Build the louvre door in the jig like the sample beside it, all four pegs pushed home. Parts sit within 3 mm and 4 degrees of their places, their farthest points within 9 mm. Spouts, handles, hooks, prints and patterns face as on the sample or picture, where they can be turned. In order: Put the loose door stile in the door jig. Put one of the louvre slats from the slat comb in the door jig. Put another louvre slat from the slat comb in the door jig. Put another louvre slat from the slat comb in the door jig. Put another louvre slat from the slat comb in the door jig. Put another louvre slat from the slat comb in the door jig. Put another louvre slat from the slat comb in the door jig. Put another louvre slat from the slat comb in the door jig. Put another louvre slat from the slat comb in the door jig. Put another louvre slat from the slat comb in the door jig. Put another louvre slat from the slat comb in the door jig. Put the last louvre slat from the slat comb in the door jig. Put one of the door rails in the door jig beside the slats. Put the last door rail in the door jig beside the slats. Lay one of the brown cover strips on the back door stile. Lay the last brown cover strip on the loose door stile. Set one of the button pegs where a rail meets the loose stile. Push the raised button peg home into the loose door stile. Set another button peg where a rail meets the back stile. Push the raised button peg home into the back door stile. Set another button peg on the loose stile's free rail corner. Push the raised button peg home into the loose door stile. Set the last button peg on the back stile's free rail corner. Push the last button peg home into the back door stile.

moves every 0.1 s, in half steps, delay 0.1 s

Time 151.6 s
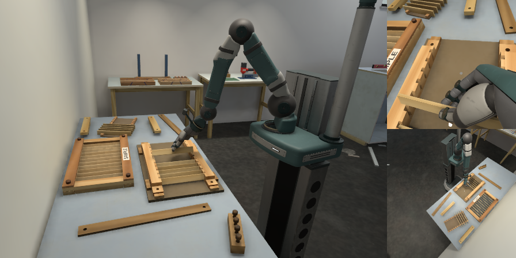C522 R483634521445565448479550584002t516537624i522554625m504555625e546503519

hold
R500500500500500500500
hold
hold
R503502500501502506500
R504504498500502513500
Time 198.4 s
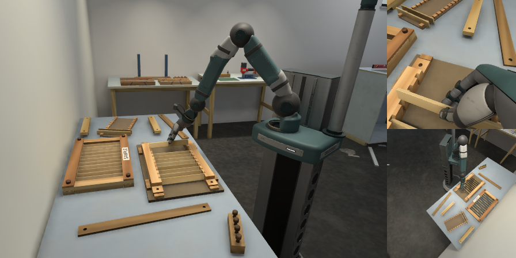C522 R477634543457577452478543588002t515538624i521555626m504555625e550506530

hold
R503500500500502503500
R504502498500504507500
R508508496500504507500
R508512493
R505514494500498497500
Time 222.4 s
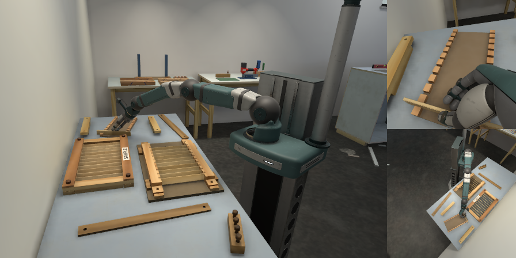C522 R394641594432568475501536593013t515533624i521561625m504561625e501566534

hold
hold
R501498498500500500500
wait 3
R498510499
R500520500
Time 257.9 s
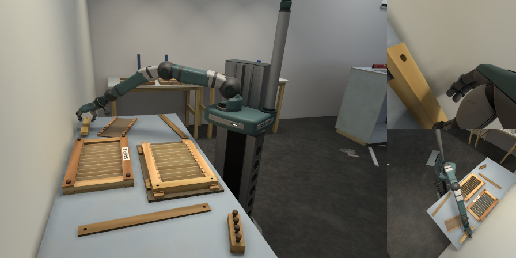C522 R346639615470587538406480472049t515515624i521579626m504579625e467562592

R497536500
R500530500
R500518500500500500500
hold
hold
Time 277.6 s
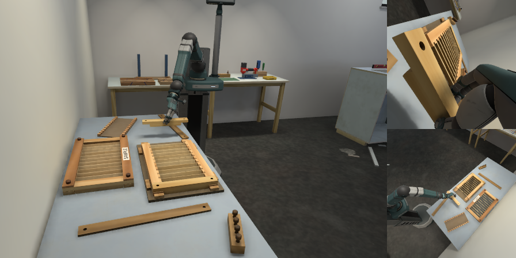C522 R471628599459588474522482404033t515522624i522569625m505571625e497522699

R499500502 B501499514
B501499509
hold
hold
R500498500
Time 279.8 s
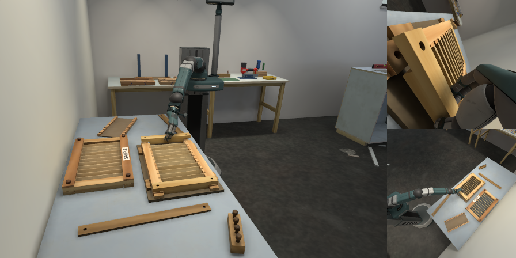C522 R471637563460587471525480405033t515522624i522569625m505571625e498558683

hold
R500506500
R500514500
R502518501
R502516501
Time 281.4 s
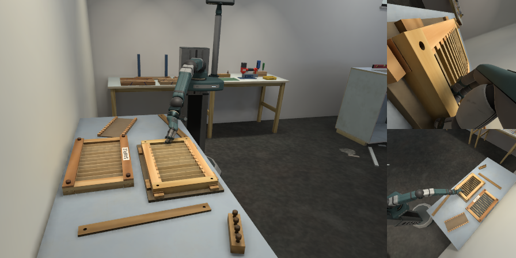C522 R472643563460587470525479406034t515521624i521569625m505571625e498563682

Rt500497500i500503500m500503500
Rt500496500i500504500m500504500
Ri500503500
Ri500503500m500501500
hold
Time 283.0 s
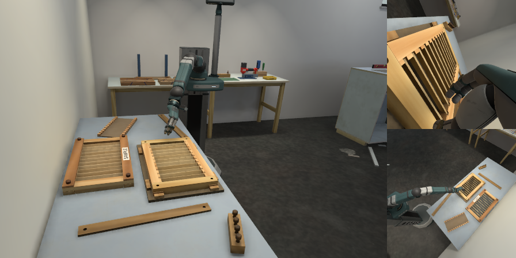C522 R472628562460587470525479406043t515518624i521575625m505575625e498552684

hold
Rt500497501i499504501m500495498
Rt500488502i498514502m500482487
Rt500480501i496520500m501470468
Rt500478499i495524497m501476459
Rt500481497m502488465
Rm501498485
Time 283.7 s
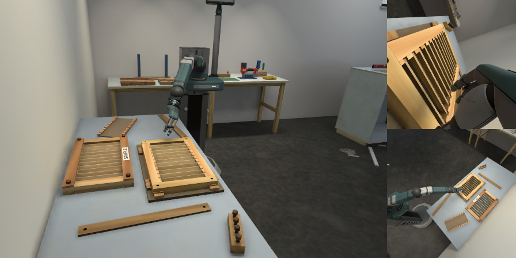C522 R472628562460587470525479406068t515491624i516604624m506544579e498552684

Ri499503499m500499494
Rm500500496
R498500503t500505501i500491501
R492500517499506494500t500511501i500488502
R482498537498510489500t500514501i500487501
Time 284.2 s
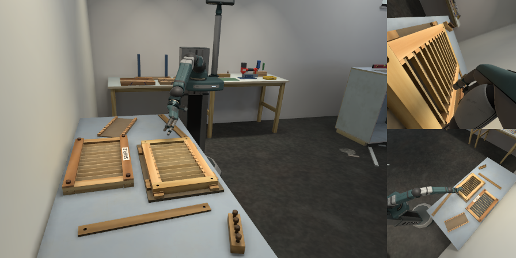C522 R471628565461588471523478405059t515496624i515595625m506544574e498551685

R471498561498518483500t500512497i500487491
R461500581499524479500t500511492i500488488
R454500591498528476500t501513483i501490484
R453500595498528476500t501512493i500498502
R453502595498530476500t499500497i500499496
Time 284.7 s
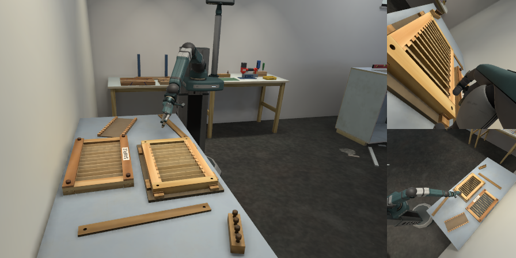C522 R462628583471593475500474403032t517515612i516580613m506544574e493533692

R453502595497530475500t499500497i500500498
R453502592497532475500t500505497i501492495m500500498
R453502592495532476500t500500497i500500497m500499500
R454502591497530478500t500501501i500498499m500499500
R454502591497530478500t500506500i501494498m500500498
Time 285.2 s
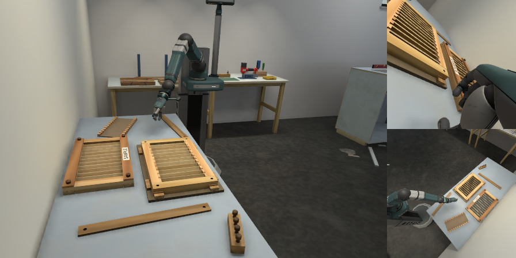C522 R451629609487596477465474410029t516516611i516576609m506543574e488521702

R455502589496532479500t500499500i500501500m500501500
R455502589494532478500t500504498i500497497m500500499
R456502587493532480500t500496497i499505499m500500502
R456502587495532481500
R458504586495532481500
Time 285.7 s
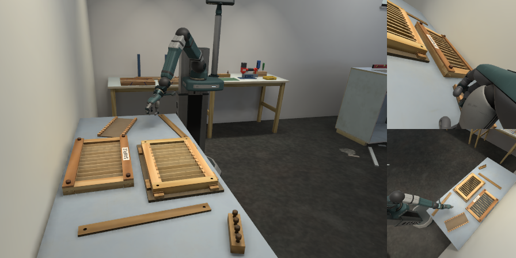C522 R441630629497596474440477424028t516517608i516577608m506543574e483514711

R459502584492532481500i500502500
R460504585492534481500
R460502585492534481500
R460504583492534484500
R460502583492532484500
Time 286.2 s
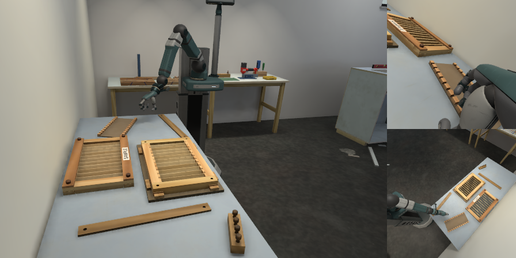C522 R432630650504594466417484447031t516516608i516579608m506543574e478509720

R463504582492534484500
R463504582491534486500
R462504579491534486500
R462502579491534486500
R465502579490534487500
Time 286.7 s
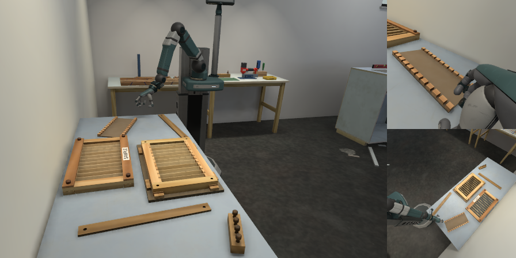C522 R422631672505589456403494478031t516516608i516579608m506543574e474507728

R468502576490532487500
R472502559493526490500
R479502541495518494500
R489502524497510498500
hold
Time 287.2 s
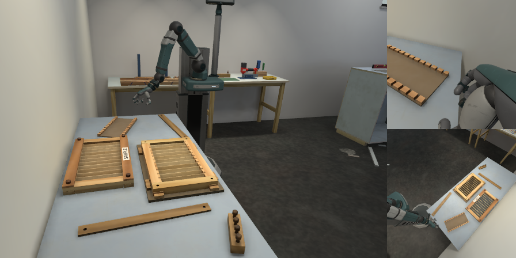C522 R417631683502586450400500495031t516516608i516579608m506543574e471506733

hold
hold
B499500501
B493500511
B482500529
R502500501 B471499547
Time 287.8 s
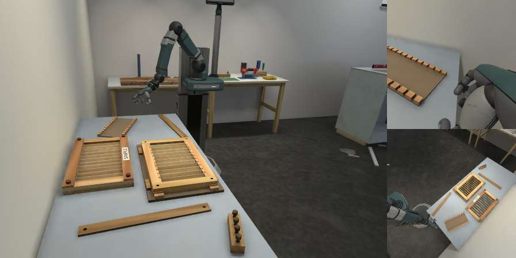C522 R419631682503587450400500493031t516516608i516579608m506543574e472506735

R500498503 B465498557
B464498557
B469499547
B480499530
B495500514
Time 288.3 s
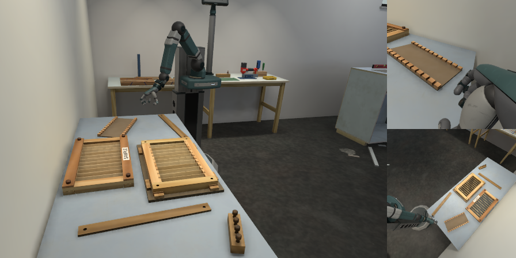C522 R433631684513586451403500474031t516516608i516579608m506543574e475506744

B513500511
R501502496 B530500521
R502502497 B545501535
B554502544
B557502545
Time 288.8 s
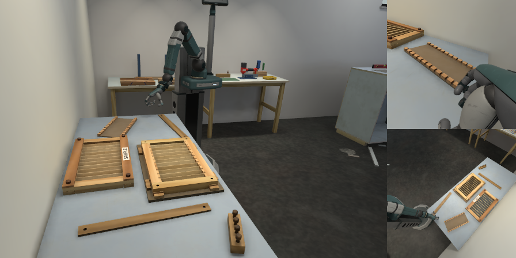C522 R450631664517586453406500466031t516516608i516579608m506543574e487506727

B554502542
B545502535
B531501524
B514501510
R495498504
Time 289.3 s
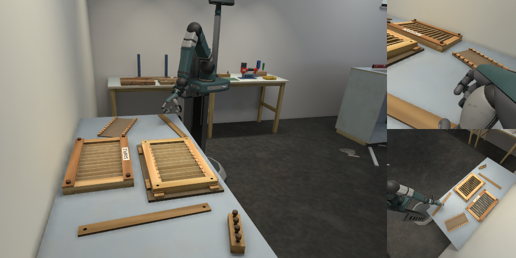C522 R475631641521587455410500457031t516516608i516579608m506543574e504506708

hold
hold
hold
hold
hold
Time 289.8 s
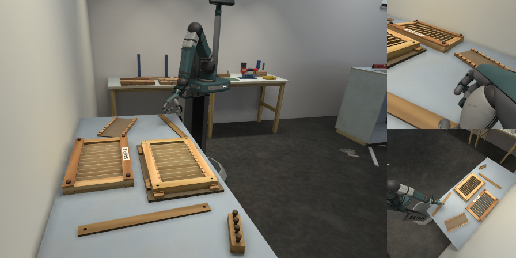C522 R474631641521587455410500457031t516516608i516579608m506543574e504506709

hold
hold
R499520502 B500500500
R499540502
R497564500
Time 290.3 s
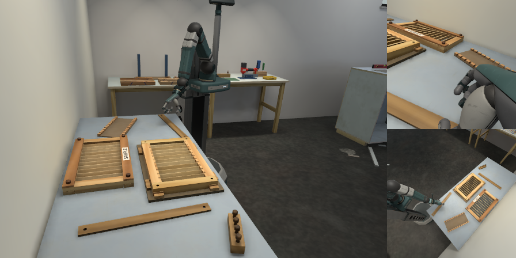C522 R474635642521587455410500457031t516516608i516579608m506543574e502509706

R496576502
R498572503502500501500
R499556502
R499540502500500500500
R499532502
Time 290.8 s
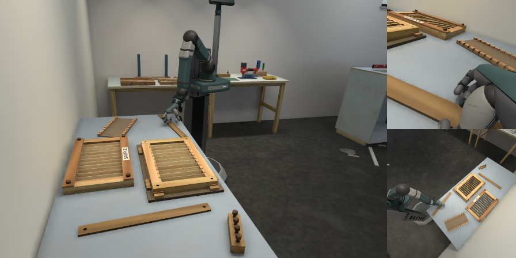C522 R473650642521587455410500457031t516516608i516579608m506543574e496521697

R499518502
hold
hold
Rt499503499i500495500
Rt500504499
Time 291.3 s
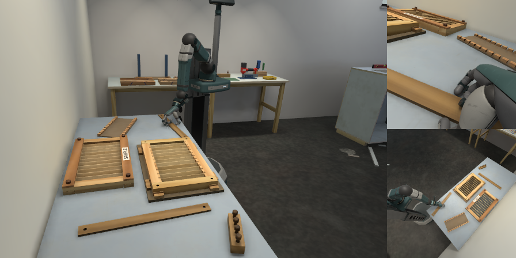C522 R473653642521587455410500457030t517516607i516578608m506543574e496523696

R500504500t500506499i500495500
Rt500505500i501495500
Ri501495500
Rt499498500i500499500
Rt499502499i500497499m500500499
Rt500507498i501493497m500500497
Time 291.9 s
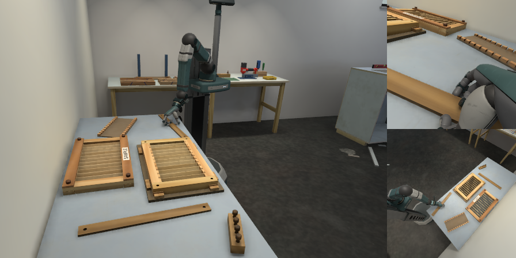C522 R473653642521587455410500457023t517520606i517572607m506543574e496523696

Rt500511497i501490496m500500497
Rt500510498m500500497
R500500500t500512497i502489496m500500497
R500490500m500500497
R500476500m500500497
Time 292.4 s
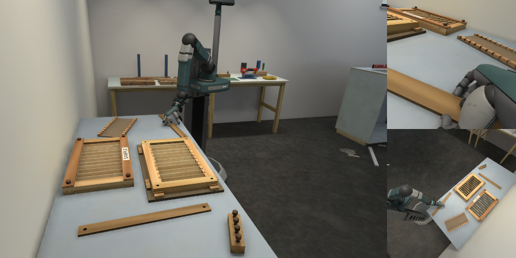C522 R473652642521587455410500457022t517521606i517572607m506544568e496522696

R498454499t500510497i501490497m500500497
R500440500t500506499i501494499m500500497
R500432500m500500497
R500436500t500507498i501493498m500500497
R500450500t501508497i501492497m500501498
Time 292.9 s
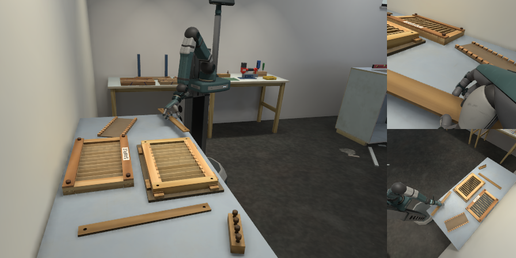C522 R473638642521587455410500457022t517521607i517572608m506544564e501511704

R500466500t501509497i501491497
R500484500t501510497i502489496m500501499
R501494498t501512497i502488496
hold
hold
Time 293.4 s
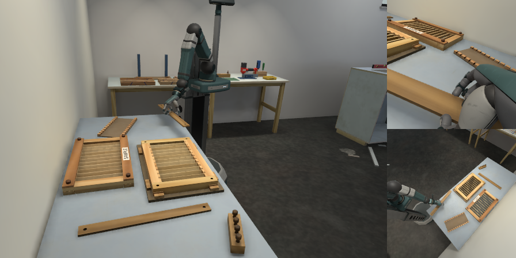C522 R473634642521587455410500457022t517521607i517571608m506545563e503508707

R508486499500498500500
R522474494500496500500
R551476486500488500500
R581488476500482500500
R599498469500476500500
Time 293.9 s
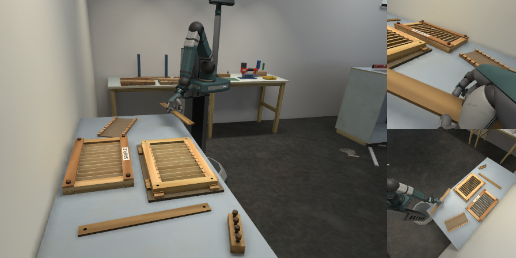C522 R485630639525587457414500448022t517521607i517571608m506545563e508505709

R607500468500476500500
R610500468501474498500
R611498469501474498500
R611498469500474500500
R613500467498474499500
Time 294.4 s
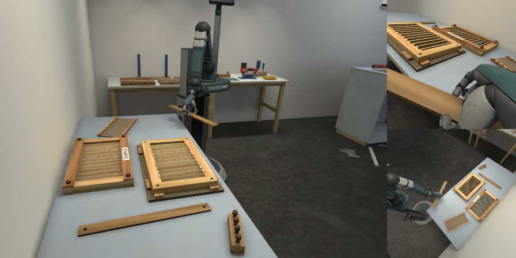C522 R512630632534587465428500430022t517521607i517571608m506545563e519504705

R613500467500474497500
R613500467501476498500
R611498469501476498500
R611498469500476500500
R611500469500476500500
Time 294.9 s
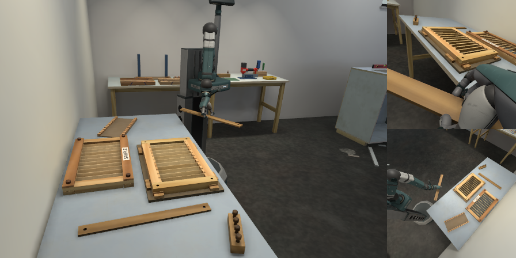C522 R537630624541587473443501418022t517521607i517571608m506545563e531506701

R611500469500476500500
R605500471500480500500
R592498475500482497500
R569500482500488497500
R545498487500492500500
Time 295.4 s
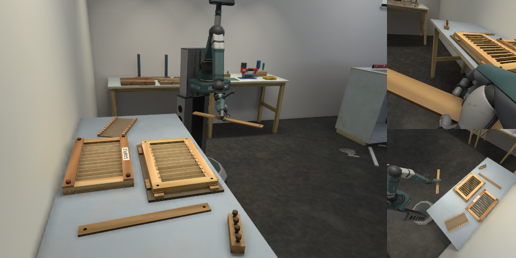C522 R562630618545587480458501409022t517521607i517571608m506545563e540509698

R522498494500496500500
hold
R502500501
hold
hold
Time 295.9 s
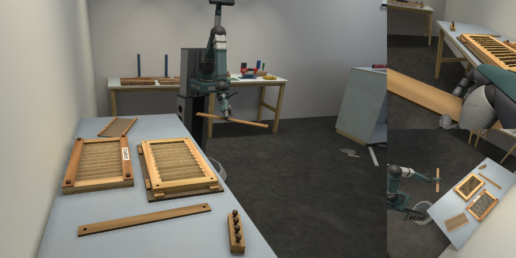C522 R564630617545587481459501409022t517521607i517571608m506545563e542509698

hold
B498500504
B491500516
B480499534
R502498504 B470499552
B463498563
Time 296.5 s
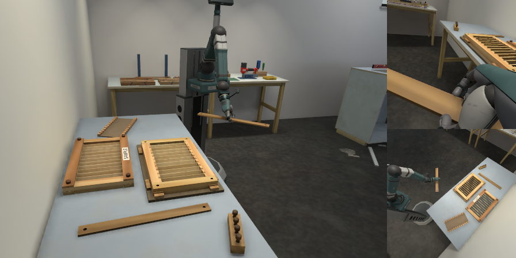C522 R570630624547587484465501406022t517521607i517571608m506545563e543509705

B460497570
R500500500500500500500 B459497571
B461498565
B467498555
R498500499 B475499543
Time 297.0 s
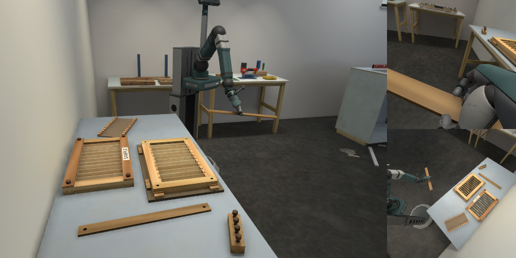C522 R589630654549587495488501401022t517521607i517571608m506545563e544509726

B486499525
R500500497 B496500506
B506500493
B514499483
R501500498 B521499474
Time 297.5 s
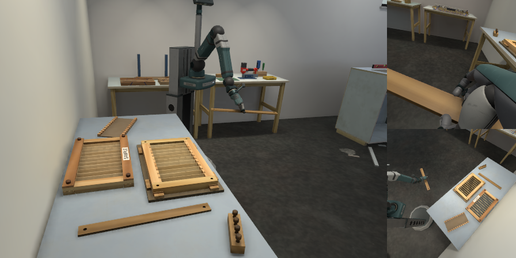C522 R592630659549587497492501400022t517521607i517571608m506545563e544509728

R500502497 B528499467
B535498460
B542498451
R500500497 B548497445
R498500499500500500500 B554497439
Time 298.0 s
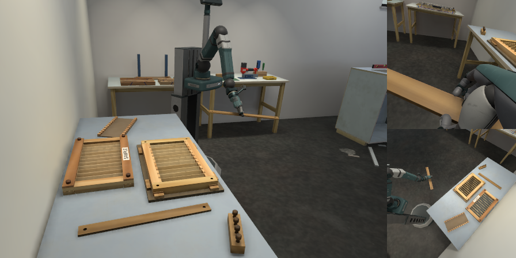C522 R586630638548587490479501402022t517521607i517571608m506545563e549509710

B559496432
B562496427
B566495421
R498500499 B569494418
B572494415
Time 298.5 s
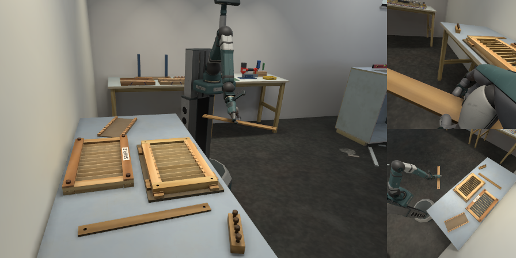C522 R568630601544587478454501411022t517521607i517571608m506545563e551509679

B573494416
B574494415
B573494414
B572494416
B570494418
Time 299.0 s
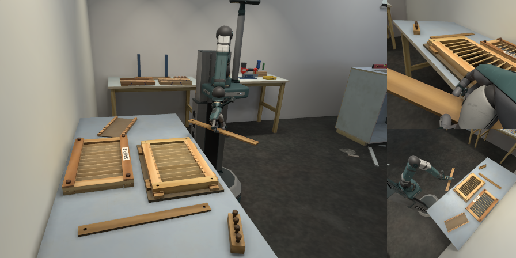C522 R532630561534587465427501432022t517521607i517571608m506545563e543509644

B568494421
B564495425
B560495431
B555496436
B550496442
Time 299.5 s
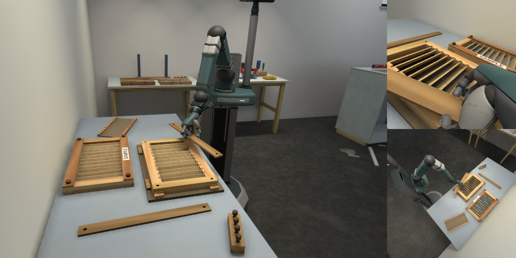C522 R498630542525587457412501452022t517521607i517571608m506545563e528509617

R500498500 B544497450
B538497458
B531498468
R502500501 B524498477
B516499487
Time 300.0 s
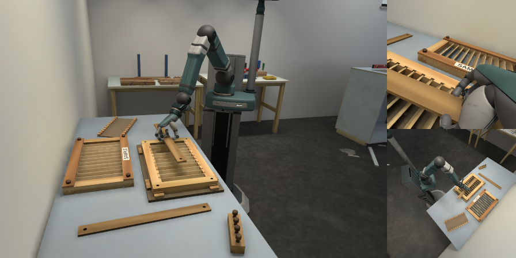C522 R472630533517587454405501467022t517521607i517571608m506545563e516509604

R502498501 B509499494
B507499498
B516499496
R500500500 B531499493
B546499496
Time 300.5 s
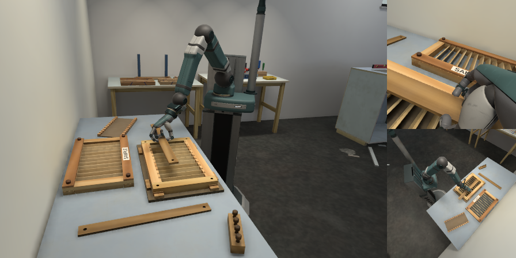C522 R466630528515587453404501471022t517521607i517571608m506545563e512509597

B553500499
B552500499
Rt502512496i501489496 B542500500
B527500502
hold
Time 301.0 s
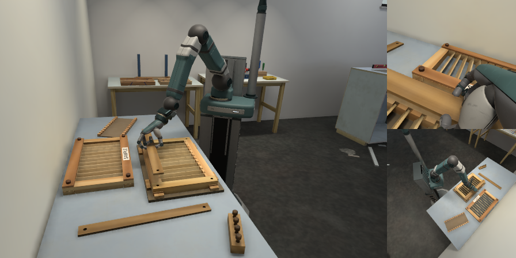C522 R457630508514587453404501474022t518521607i517571608m506545563e506509576

hold
hold
hold
hold
hold
